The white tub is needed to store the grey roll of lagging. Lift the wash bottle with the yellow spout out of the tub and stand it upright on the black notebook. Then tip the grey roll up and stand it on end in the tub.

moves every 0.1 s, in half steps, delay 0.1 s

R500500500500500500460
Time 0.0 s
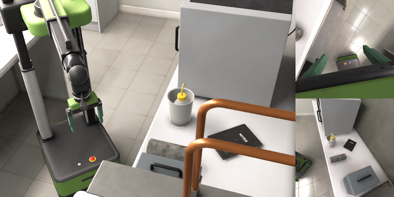C541 R429776526500600500411500454110e420709549

R515500504497496497460
R538500511494492492460
R572498523489484485469
R600494533484478479500
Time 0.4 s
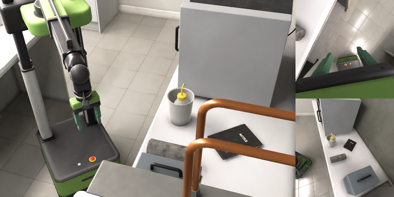C541 R433776527503600498412501452067e421709550

R618490543479472475500
R625486549477472471500
R626480555477472471500
R625476559477474471500
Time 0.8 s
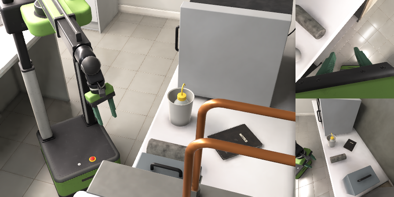C541 R453775534518598488422507438058e429709563

R622472562476474470500
R620466565476474470500
R616462570476476470500
R612456575476476470500
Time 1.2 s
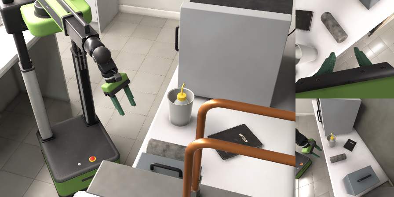C541 R476769546539589477435509424058e437710583

R607452575476478470500
R603448580476480470500
R597444583476482470500
R592438589476482470500
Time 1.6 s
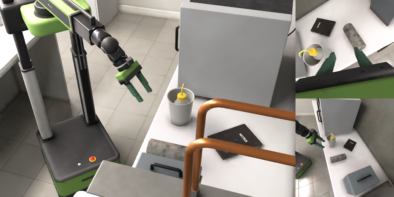C541 R495761560557577471447508416058e441710599

R585434591477484468500
R579430593476484467500
R572428595476486467500
R565424598476488467500
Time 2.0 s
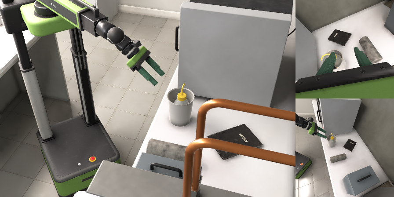C541 R507751574571563468455505411058e443709612

R553428590479490469500
R537438575484494476500
R522458549488496483500
R511476525
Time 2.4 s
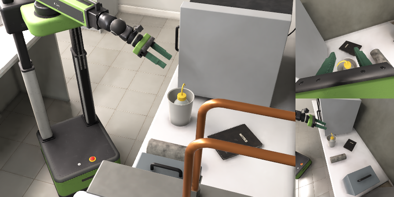C541 R516740589581546465460500408058e443709628

hold
hold
hold
hold
R500500500
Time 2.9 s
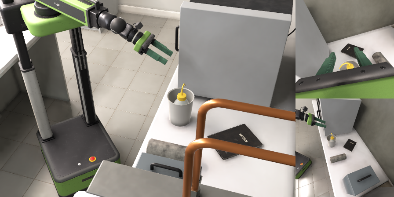C541 R517738591583543464461500408058e442710631

hold
R500506500
R500518500e501516498
R500532500e501532498
R500546500e501544498
R500558500e503552497
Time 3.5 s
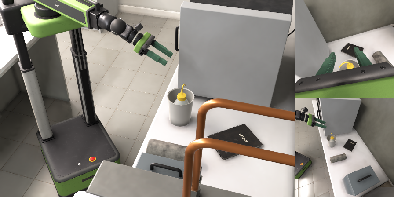C541 R517741591583543464461500408058e443712631

R500570500e505556497
R500570500e505556497
R500566500e503556497
R500564500e501556498
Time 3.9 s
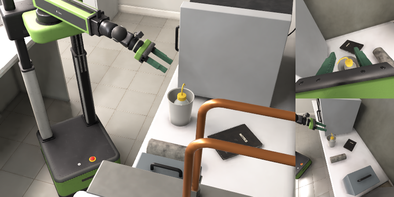C541 R517751591582544465461500408058e443721631

R500560500e501556498
R500560500e501556498
R500560500e501556498
R500562500e501556498
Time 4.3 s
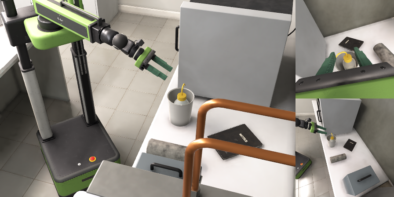C541 R517762591582544465461500408058e443734631

R500560500e501556498
R501562498e501556498
R501562498e501556498
R500562500e501556498
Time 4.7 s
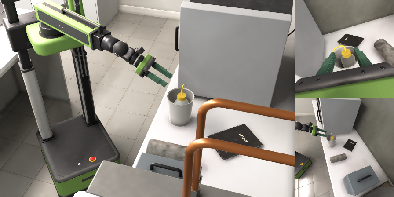C541 R517773591582544465461500408058e443744631

R500558500e500556500
R500550500e497556500
R500538500e497546500
R500524500e497528500
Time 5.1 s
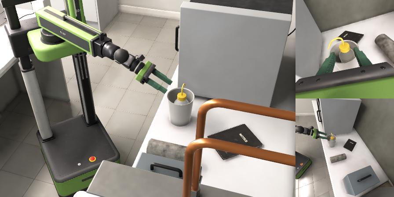C541 R517782591583544465461500408058e443754631

hold
hold
hold
R516500493
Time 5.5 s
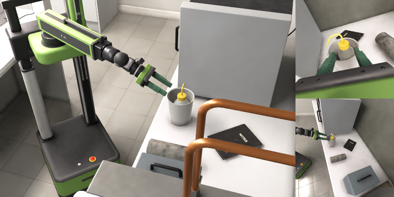C541 R517784591583543464461500408058e443755631

R534504484502500501500
R556508476502500504500
R568514471502500507500
R567518472504500508500
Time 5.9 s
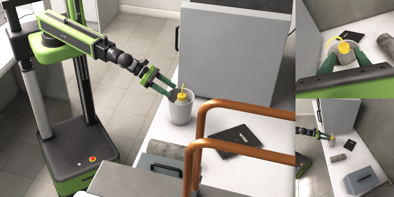C541 R525785588582545465461500408058e451755627

R556522476504500511500
R541522482504500511500
R530518489504500508500
R518512494503500505500
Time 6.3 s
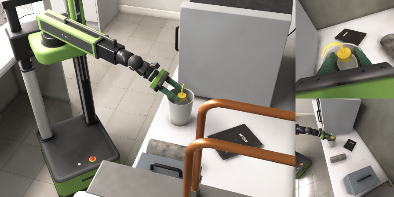C541 R533788584580550466461500408058e459755623

hold
R501502498
R498500499500500500478
hold
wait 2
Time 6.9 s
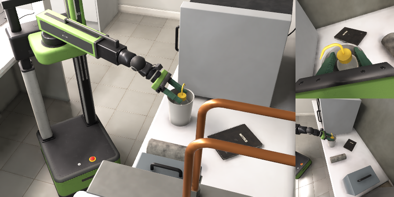C541 R534790584579551466461500408058e462755622

hold
hold
hold
hold
hold
